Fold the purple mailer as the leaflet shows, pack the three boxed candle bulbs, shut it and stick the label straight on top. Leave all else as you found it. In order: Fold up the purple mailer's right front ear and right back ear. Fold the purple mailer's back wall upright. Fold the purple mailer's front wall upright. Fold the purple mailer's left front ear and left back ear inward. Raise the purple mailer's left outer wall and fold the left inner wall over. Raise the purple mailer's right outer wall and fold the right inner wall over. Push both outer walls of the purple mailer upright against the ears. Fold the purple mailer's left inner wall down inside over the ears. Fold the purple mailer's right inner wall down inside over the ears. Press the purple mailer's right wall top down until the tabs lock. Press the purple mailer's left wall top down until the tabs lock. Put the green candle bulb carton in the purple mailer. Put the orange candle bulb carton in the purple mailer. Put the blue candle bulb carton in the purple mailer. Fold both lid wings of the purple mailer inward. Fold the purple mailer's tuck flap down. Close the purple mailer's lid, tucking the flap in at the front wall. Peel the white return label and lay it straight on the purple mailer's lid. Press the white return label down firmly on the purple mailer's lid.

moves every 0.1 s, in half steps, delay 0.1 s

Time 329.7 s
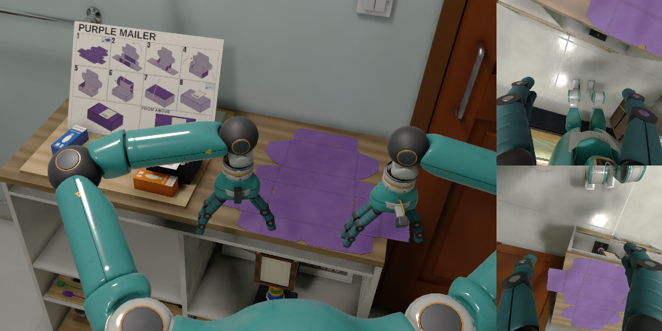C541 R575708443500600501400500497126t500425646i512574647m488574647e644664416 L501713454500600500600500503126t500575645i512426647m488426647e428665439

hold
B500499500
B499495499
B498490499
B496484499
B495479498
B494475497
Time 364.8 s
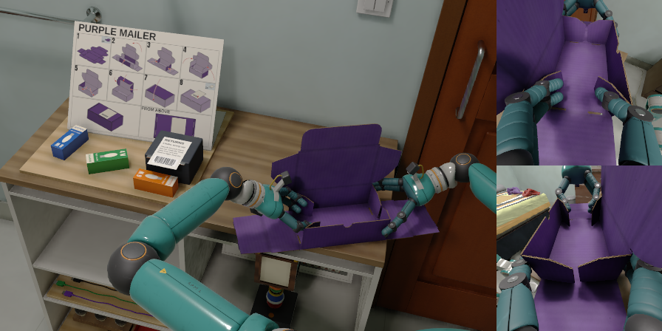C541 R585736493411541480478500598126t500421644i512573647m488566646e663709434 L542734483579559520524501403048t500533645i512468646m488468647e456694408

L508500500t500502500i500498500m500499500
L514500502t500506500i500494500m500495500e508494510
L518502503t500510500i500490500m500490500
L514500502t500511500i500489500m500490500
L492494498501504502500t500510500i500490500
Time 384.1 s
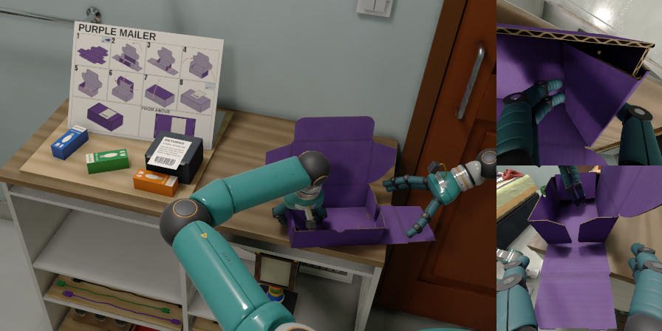C541 R600735493417554491489500599126t500417641i512582642m488582642e678704429 L539741487498595531401502489044t500531645i512467645m488473646e477686428

R516496502513490499500m500489505e504488499 Lt500486496i500511499m500506499
R520494501517488498500i500490502m500490503 Lt500492499i500505501m500501501
R522494504519488499500i500489501m500490501 Lt500496500i500501502m500499501
R520496503517486498500i500487500m500487500 Lt500498500i500499502m500498501
R520496503517486498500t500503500i500488500m500488500 Lt500499500i500497502m500498501
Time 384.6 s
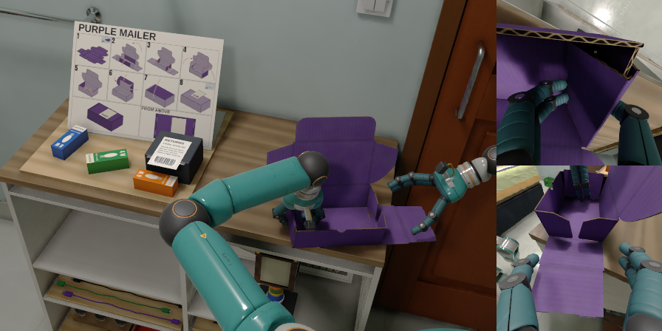C541 R605734494418556491480487597119t500430646i512564647m488567647e678702429 L538741487498595531401501489034t500527645i512474645m488477646e477686428

R518494503517488498500t500510500i500488500m500488500 Lt500499500i500496502m500497501
R518496503517488498500t500511500i500488500m500488500 Lt500499500i500495502
R516498502517488498500t500510500i500488500m500488500 Lt500500499i500494502
R516498502517488498500t500508500i500488500m500488500
R514498502517486498500t500508500i500488500m500488500 Lt500501500
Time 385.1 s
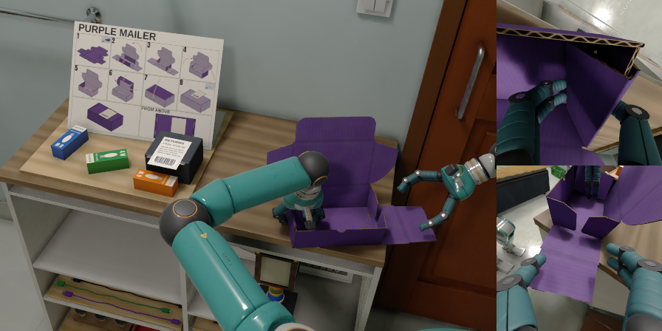C541 R609733494420559490468472591089t500441646i512546647m488549647e679701429 L539741487498595531401501489037t500528645i512474645m488473647e477686428

R514498502517486498500t500509500i500488500m500488500
R512498503517488498500t500510500i500488500m500488500 Lt500499501i500495502
R512498501517488498500t500511500i500488500m500488500 Li500496502
R512500501517488498500t500510500i500488500m500488500 Lt500499500
R512500501517488498500t500510500i500489500m500488500
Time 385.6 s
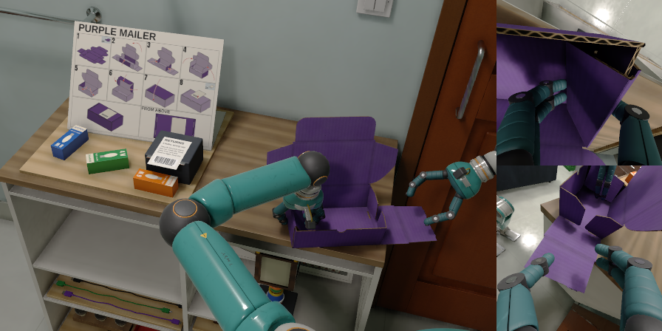C541 R613732494422562490457459581058t500455646i512529647m488532647e680701428 L539741487498595531401501489037t500528646i512475645m488473647e477686428

R510500503517486498500t500511500i500495500m500490500
R508500502517486498500t500512500i500496500m500495500 Li500495502
R508500502517488498500t500512500m500496500
R510500501517488498500t500513500
R510500501517488498500t500504499i500496499m500495499
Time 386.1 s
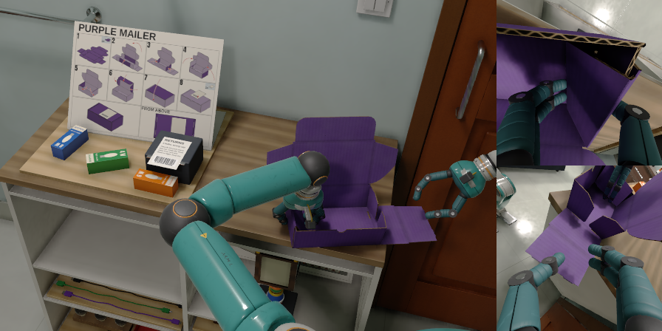C541 R616732494424564492448447567033t500471646i512521647m488521647e681700428 L539741487498595531401501489037t500529645i512475645m488473647e477686428

R510500501517486498500t500513496i500489497m500489497
R510500501517486498500t500504499i500498500m500498500
R508500502517488498500t500513496i500493498m500493498
R508500502517488498500t500498502i500506502m500506502e507492496
R510500501517488498500i500505501m500505501
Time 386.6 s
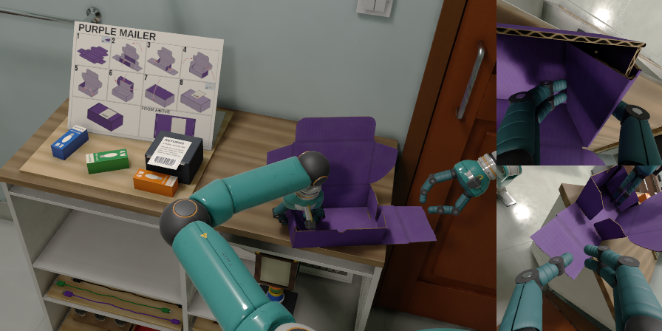C541 R618732495426567493440438551013t500484643i512514645m488514645e682700427 L539741487498595531401501489038t500529645i512475645m488473647e477686428

R510500501516488500500
R508500502516486500500
R508500502517486498500
R508500502517488498500
R510502501517488498500
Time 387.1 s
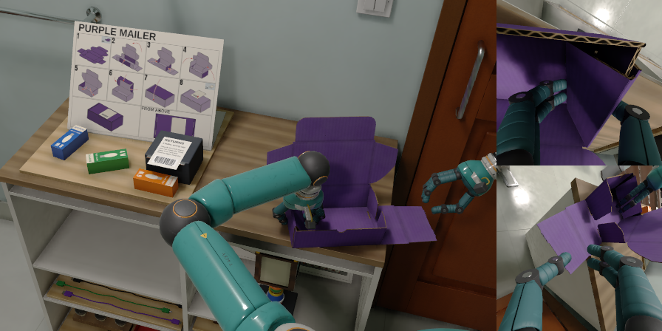C541 R621732495427568495434432533023t500479646i512520646m488520646e683700426 L539741487498595531401501489038t500529645i512475645m488473647e477686428

R510502501517488498500
R510500501517488498500
R510498503517488498500
R508500502517486498500
R508502500517486498500
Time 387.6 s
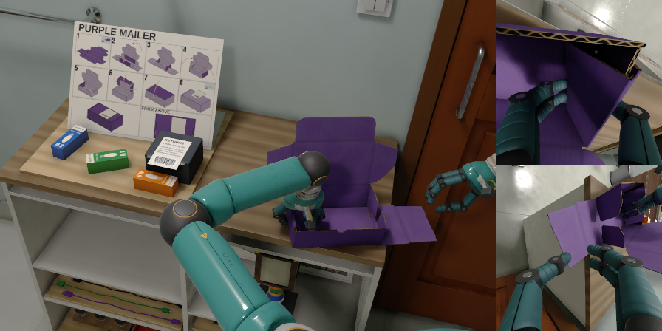C541 R623731495428570498431429514023t500479646i512520646m488520646e685700425 L539741487498595531401501489038t500529645i512475645m488473647e477686428

R508502500517488498500
R510500501517488498500
R510500503517488498500
R510500503517488498500
R508500500517486498500
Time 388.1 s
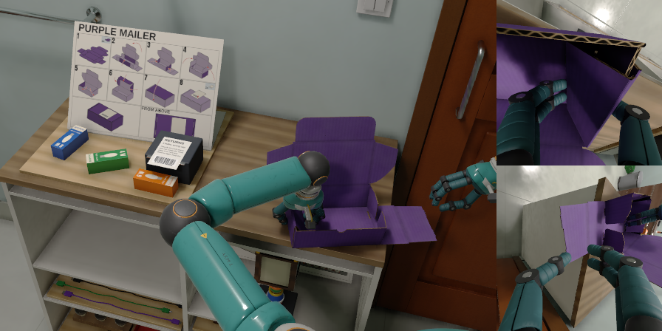C541 R626732495430571501429430494023t500479646i512520646m488520646e687700424 L539741487498595531401501489038t500529645i512475645m488473647e477686428

R508500500516488500500
R506500502510492501500
hold
hold
hold
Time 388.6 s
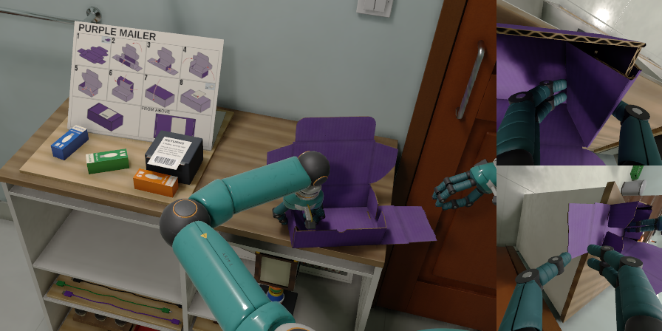C541 R627731495430571502430431482023t500479646i512520646m488520646e689701423 L539741487498595531401501489038t500529645i512475645m488473647e477686428

R493528494499502504500e508510494
R488554491499502510500e512528487
R487568488498502514500
R482560489499502512500
R470542490500500508500
